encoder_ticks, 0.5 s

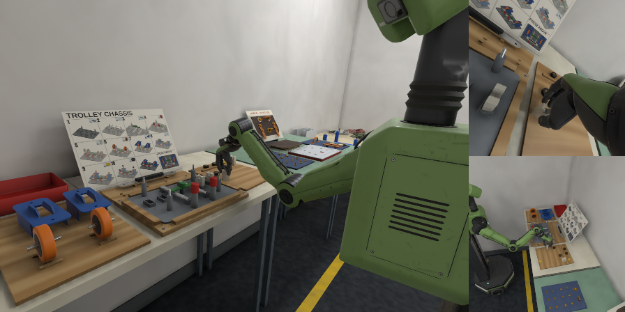R joints 47 21 86 -99 10, 638 -365 50, -6 -14 -99, 92 -40 0, 27, tips 15 26 124, 24 68 126, 6 68 125, -10 40 66. Torso joints 577. Base. Camera 94 472 383, 50 -83 -26, -85 -53 6
2578,2288,3022,924,2159,27,15,26,124,24,68,126,6,68,125,-10,40,66,577,0,0,2048

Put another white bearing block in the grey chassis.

2572,2288,3021,932,2161,16,15,32,124,24,62,126,6,63,125,-10,40,66,577,0,0,2048
